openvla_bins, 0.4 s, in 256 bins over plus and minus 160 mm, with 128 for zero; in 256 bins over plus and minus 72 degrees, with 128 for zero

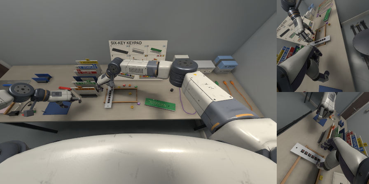R -218 -21 644, 0 53 85, -100 1 0, 54, tips 15 14 124, 24 83 126, 6 83 125, -10 40 66, -21 39 60. L -409 79 583, 1 53 85, -90 37 -22, 41, tips 15 -9 117, 15 -85 118, 7 -44 74, -10 -40 66, -22 -39 59. Base. Head 0 58. Camera 628, 0 -53 -85

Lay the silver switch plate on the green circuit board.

128 141 148 128 128 128 161 128 128 128 128 128 128 128 128 128 128 128 128 129 128 128 128 128 128 128 128 128 109 128 128 128 128 128 128 128 128 128 128 128 128 128 128 128 128 128 128 128 128
